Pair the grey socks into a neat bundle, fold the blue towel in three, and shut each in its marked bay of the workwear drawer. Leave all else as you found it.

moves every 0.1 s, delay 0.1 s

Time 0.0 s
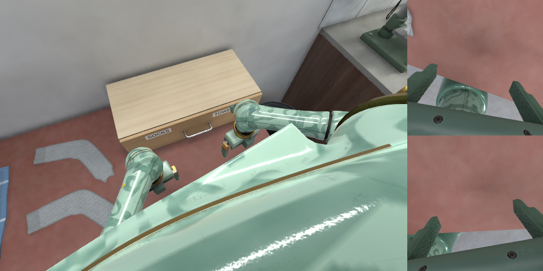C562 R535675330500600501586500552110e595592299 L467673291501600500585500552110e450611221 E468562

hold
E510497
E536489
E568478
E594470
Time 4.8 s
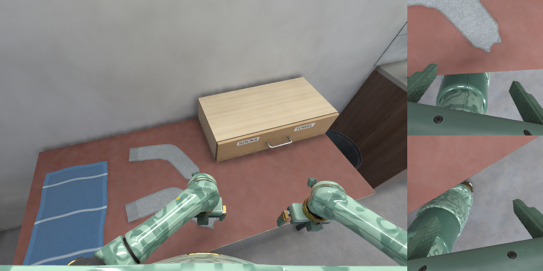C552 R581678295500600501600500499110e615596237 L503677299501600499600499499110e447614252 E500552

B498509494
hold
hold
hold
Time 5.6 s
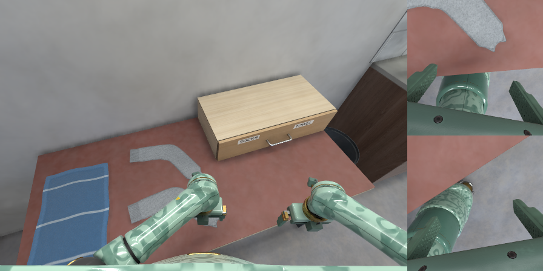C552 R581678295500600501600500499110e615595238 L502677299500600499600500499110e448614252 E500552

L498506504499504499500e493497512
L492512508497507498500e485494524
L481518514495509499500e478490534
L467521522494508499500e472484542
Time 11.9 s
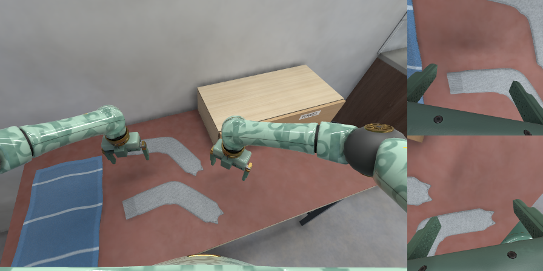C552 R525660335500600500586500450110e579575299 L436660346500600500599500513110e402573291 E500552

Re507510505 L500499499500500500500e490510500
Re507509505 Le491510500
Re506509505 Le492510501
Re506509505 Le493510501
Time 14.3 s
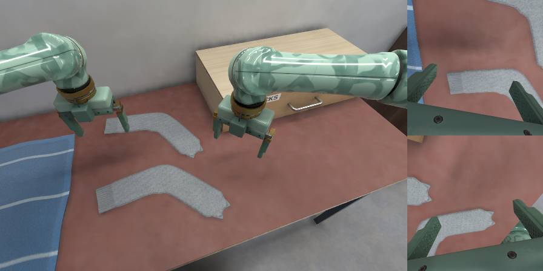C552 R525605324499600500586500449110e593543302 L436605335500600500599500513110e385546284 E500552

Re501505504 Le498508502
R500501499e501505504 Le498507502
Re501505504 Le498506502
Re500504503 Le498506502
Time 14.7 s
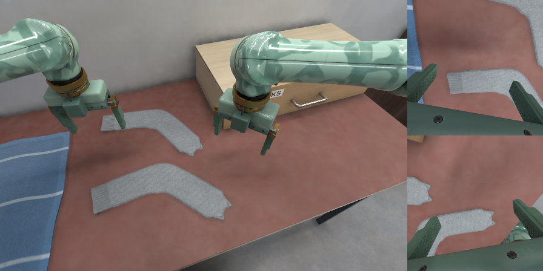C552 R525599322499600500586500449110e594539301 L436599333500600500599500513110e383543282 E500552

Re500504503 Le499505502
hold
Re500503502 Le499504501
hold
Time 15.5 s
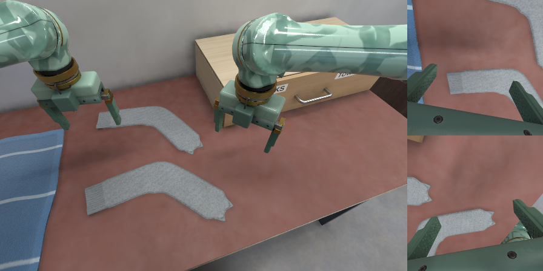C552 R525593320500600499586500449110e594535300 L436593330500600500599500513110e383540281 E500552

hold
R490505507501503499484 L493504509500500500488
R479510515501506499460 L486507520500499500468
R469515522500508500460 L480510529
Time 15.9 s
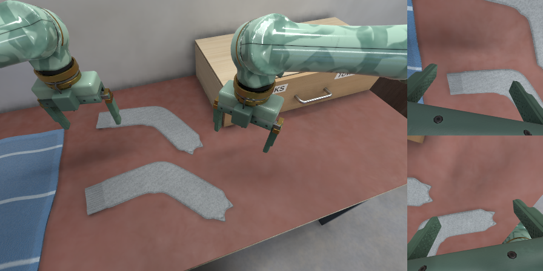C552 R523594321500600500585500448108e592535301 L435594332500600500599500513108e383540282 E500552

R464519525500510500471 L477512535500500500474
R462526527501511500500 L475516539
R463533526501511500497 L474521540501499501495
R469537522501509501500 L474527539504499501500
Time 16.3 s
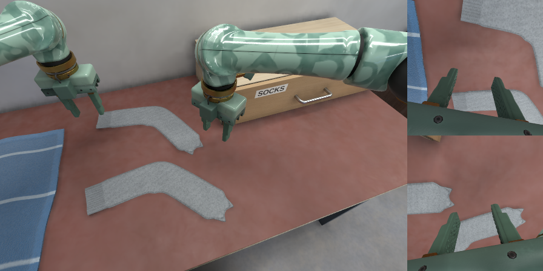C552 R507604333501600500576499435045e570542307 L424600349500600499599500514047e389545287 E500552

R475537518502507501500 L476531537506499501500
R481531513502505501500 L480532532506499501500
R487524509501503501500 L484531526506500502497
R493513505501502500500 L488526520506500502500
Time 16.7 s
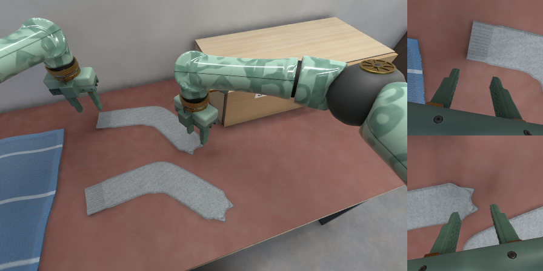C552 R497618340501600500570499428045e560550306 L415612363500600504599500516047e395551291 E500552

L491520515505500501500
R500500500 L495511508
L498503502
hold
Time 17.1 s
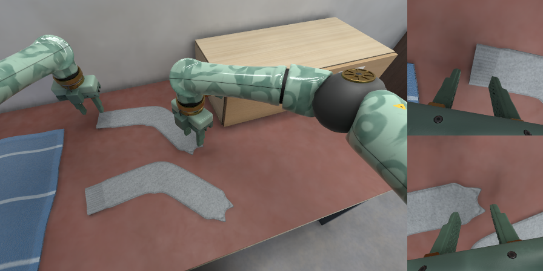C552 R495621341501600501568500427045e556552305 L411621369498600510599500516044e400556293 E500552

hold
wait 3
L501499500
hold
hold
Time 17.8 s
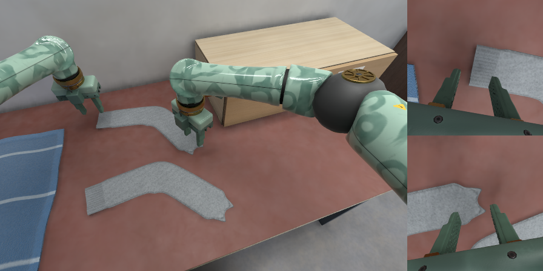C552 R496621341501600501568500427045e557552305 L411621369498599510599500516044e400556293 E500552

hold
R500509500 L500509500
R500519500 L500519501
R500524500 L500524501
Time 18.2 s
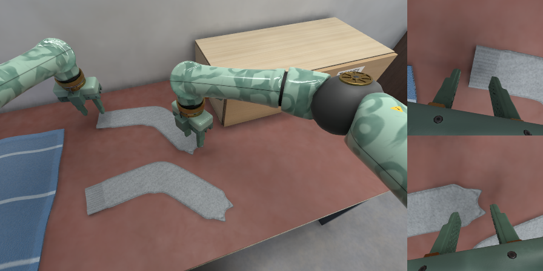C552 R496624341501600501568500427045e556553305 L411624370498599510599500515044e400557293 E500552

R500524500 L499524501
R500519500 L500519500
R501514500 L500514499
R501507500 L500507499
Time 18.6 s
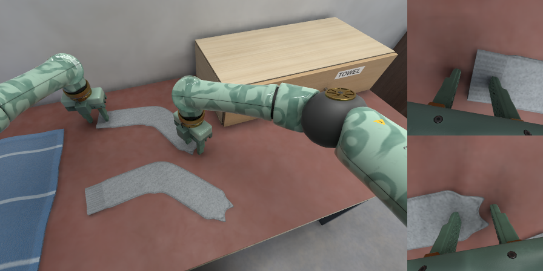C552 R495633342501600501568500427045e554559304 L411633370498599510599500516044e404561294 E500552

R501507499
hold
hold
R500507500498500499490 L501505501499500501491
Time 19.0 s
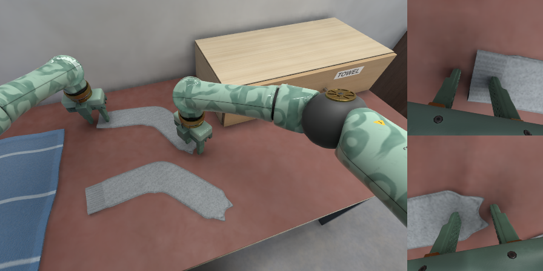C552 R495633342500600502568502427045e554560304 L411633371499599511599499516044e404562295 E500552

R498506502498500499481 L503504501499500501482
R498506503 L503504501
R498505502499500499490 L503504501500500501490
R498505503499500499490 L505504501500500501490
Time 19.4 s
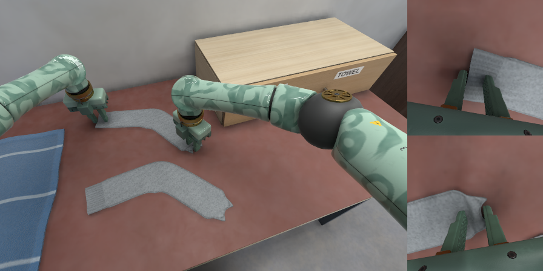C552 R494633343500600501568501427016e553560304 L413633371499599510599500516016e405562295 E500552

R498504503499500499494 L504503501500500500493
R497504503 L505503501500500500500
R497504503500500499495 L504503501500500500495
R497503503 L505503501
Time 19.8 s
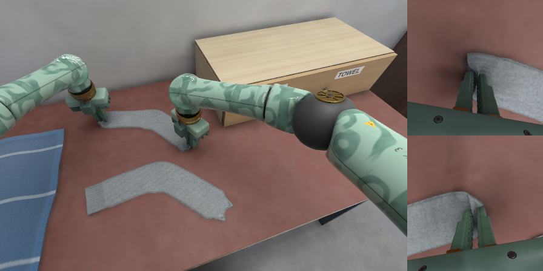C552 R493633344500600501568500427003e550560303 L415633371499599511599500516003e406562295 E500552

R498503503 L504502501
L503502501
hold
hold
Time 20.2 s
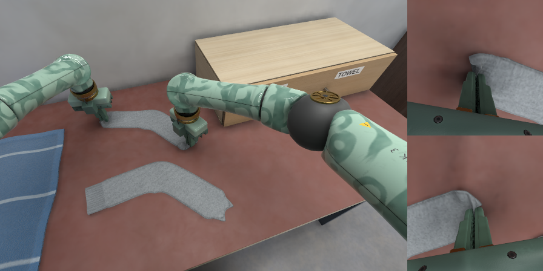C552 R492633345501600501568500427003e548560303 L416633371499599511599500515003e406562296 E500552

hold
R500490500 L500489500
R500476500 L501475499
R501462498 L501462497
R503456493 L502456492e483478496
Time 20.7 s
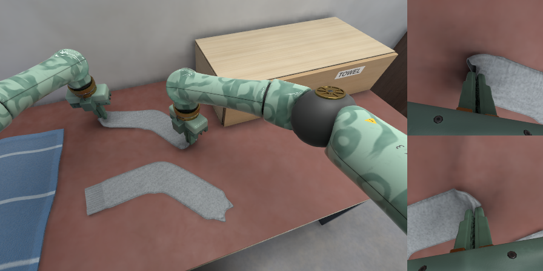C552 R492628345501600501568500427003e550557303 L416628371499599511599500515003e404560294 E500552

R507458487 L505455484499499500500
R511463482499498500500 L508461474499498500500
R515471477499495500500 L511471464498495500500
R517479474499492500500 L513480457496492499500
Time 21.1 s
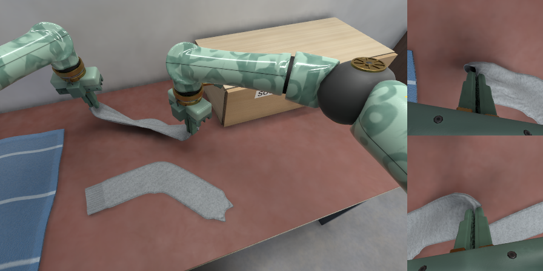C552 R495611340500600501569501428003e558547306 L418610365498599511599500517003e394551290 E500552

R517487473499491500500 L514489453495491498500
R517492473499492499500 L515494452496492498500
R517495472499493499500 L515497451496493499500
R518496471499493500500 L515497451496493499500
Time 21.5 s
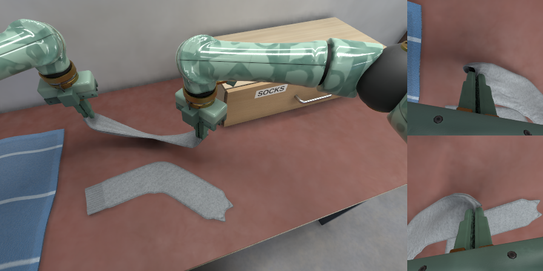C552 R503604328501600501578500437003e573542306 L425604343499600506596500529003e382546280 E500552

R519496472500493500500 L515496452496493499500
R518496473500494500500 L514497455497493499500
R514497477499495499500e515500497 L511498463497494499500
R511498482499496499500 L509498471498496499500
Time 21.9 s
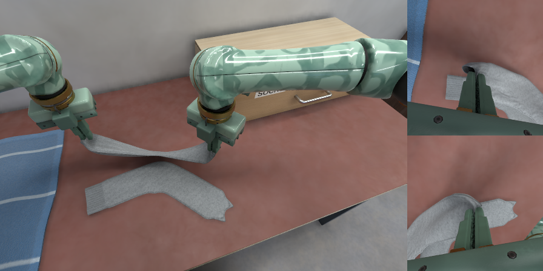C552 R509602317500600502583501444003e580540305 L430603326499600502593500538003e378545274 E500552

R506499490 L505499484498498500500
R502500496499499500500 L502500494499499500500
hold
R500500500
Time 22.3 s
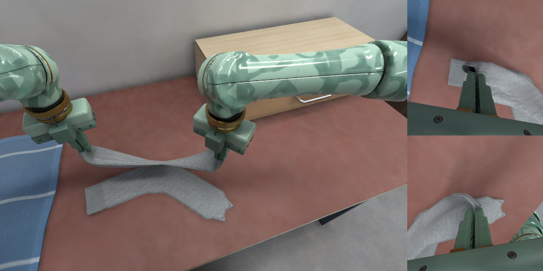C552 R512602312500600501585500448003e584540304 L432602318500600500591500541003e376544272 E500552

hold
hold
hold
hold
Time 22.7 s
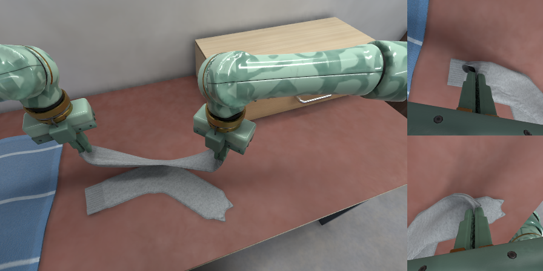C552 R512602312500600500585500448003e583540304 L432602318500600500591500541003e376544272 E500552

hold
hold
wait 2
R500511496 L500511496
R500523491 L499523491
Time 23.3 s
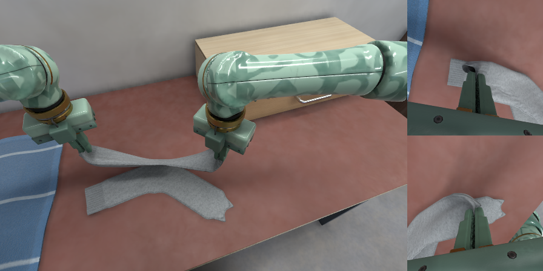C552 R512604312500600500585500448003e583541304 L432604317500600500591500541003e376545272 E500552

R500529485 L499528485
R499528481 L499528481
R499528478 L499528479
R499528479 L499528479
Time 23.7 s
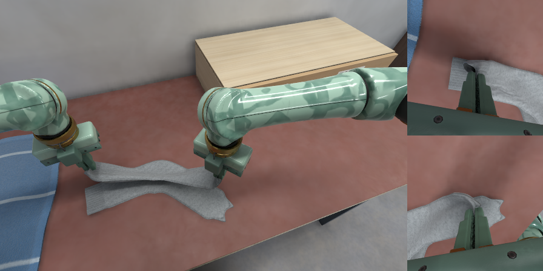C552 R512616305501600500585500448003e583549304 L432616310499600500591500541003e374549267 E500552

R499529480e498524495 L499528479
R499528481 L499528480
R500523484 L500523484
R500517488500500500512 L499517488500500500512
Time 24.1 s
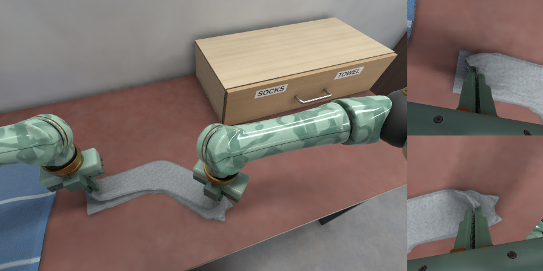C552 R512627297501600500585500448003e582557302 L431628303500600500591500541003e373553264 E500552

R502509493 L497509493
R504503496500500500522 L495503496500500500525
R506500497 L495499497
R506498497 L495497498
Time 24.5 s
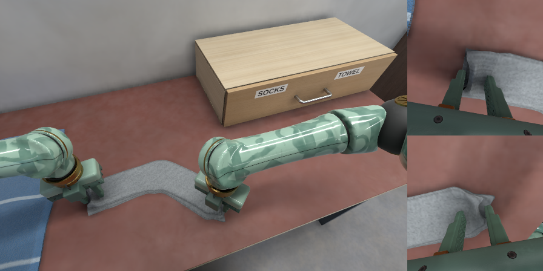C552 R513631295501600500585500448030e582561301 L430631300499600500591500541030e372554262 E500552

R503489498 L497490499
R501480499 L499480499
R500472499 L500472499
R500470499 L500471499
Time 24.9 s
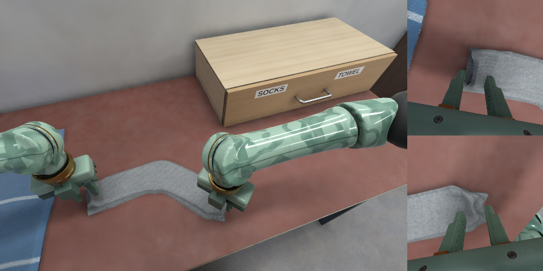C552 R514623294500600500585500448030e584555302 L429623299500600500591500541030e370551259 E500552

R500481500 L500481500
R500494500
R500499500500500500500
hold
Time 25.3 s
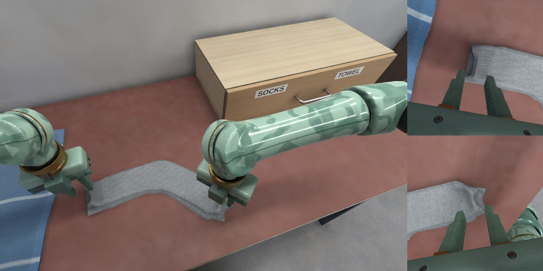C552 R514618294501600500585500448030e584551303 L429619299500600500591500541030e370549259 E500552

R501499502500498500500 L501499499
R504494513500489500500 L506499501500502500500
R507489527500480500500e511499497 L511498504500503500500
R510486539500472500500e513499496 L515498506500504500500
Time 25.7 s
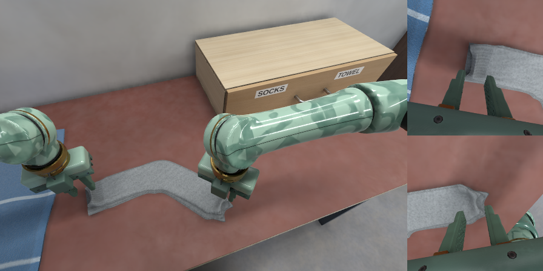C552 R515616300500600501592500462030e587550302 L431618300500600500592500539030e371550262 E500552

R512484545500467500500e511498497 L517498507500506500500
R512481548500464500500e508497498 L518498507500506500500e510501519
R513481548500463500500e504498499 L518498507500506500500
R516482547500463500500e503499499 L519497507500506500500
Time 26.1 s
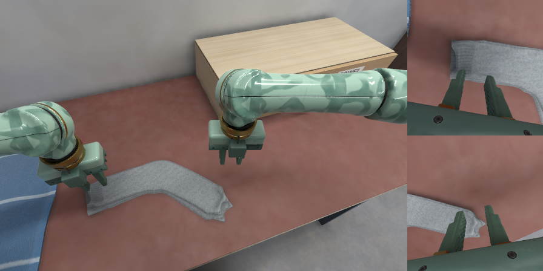C552 R520609318500600500600500506030e590549301 L438617303499600500595500532030e374551267 E500552

R520484545500463499500e503501499 L519498507500506500500
R526487540503464498500 L518498508500505500500
R532491535506464497500 L518498507500505500500
R541495530509464497500 L519498507500506500500
